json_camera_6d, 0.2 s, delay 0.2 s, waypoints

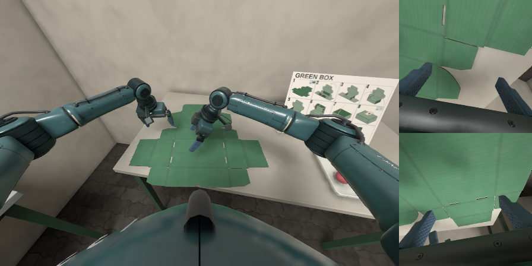R -28 20 554, -47 63 62, 1 70 -71, 110. L -191 -46 640, 9 51 85, -100 5 7, 110. Base. Head 0 45. Camera 504, 0 -71 -71
{"right": {"position": [-0.028, 0.020, 0.554], "rotation": [0.885, 0.328, 0.331, 0.006, 0.704, -0.711], "gripper": 0.110}, "left": {"position": [-0.191, -0.046, 0.640], "rotation": [0.008, 0.857, -0.515, -0.996, 0.051, 0.070], "gripper": 0.110}, "base": [0.000, 0.000, 0.000], "head": [0.000, 0.785]}

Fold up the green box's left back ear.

{"right": {"position": [-0.046, 0.059, 0.591], "rotation": [0.885, 0.327, 0.333, 0.007, 0.704, -0.710], "gripper": 0.106}, "left": {"position": [-0.190, -0.029, 0.657], "rotation": [-0.050, 0.794, -0.605, -0.995, 0.011, 0.096], "gripper": 0.083}, "base": [0.000, 0.000, 0.000], "head": [0.001, 0.785]}
